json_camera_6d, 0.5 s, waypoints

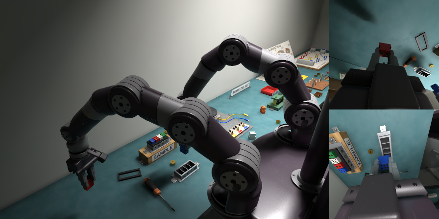R 89 157 1040, 5 86 50, 67 34 -66, 27. L -280 260 856, 4 86 50, 50 -45 74, 27. Base. Camera 817, -4 -87 -50
{"right": {"position": [0.089, 0.157, 1.040], "rotation": [0.742, -0.368, 0.560, 0.668, 0.345, -0.659], "gripper": 0.027}, "left": {"position": [-0.280, 0.260, 0.856], "rotation": [-0.866, -0.223, 0.447, 0.498, -0.452, 0.740], "gripper": 0.027}, "base": [0.000, 0.000, 0.000]}

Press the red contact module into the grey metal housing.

{"right": {"position": [0.089, 0.157, 1.040], "rotation": [0.742, -0.368, 0.560, 0.669, 0.346, -0.658], "gripper": 0.000}, "left": {"position": [-0.280, 0.260, 0.856], "rotation": [-0.866, -0.224, 0.447, 0.499, -0.450, 0.741], "gripper": 0.000}, "base": [-0.009, 0.030, 0.001]}
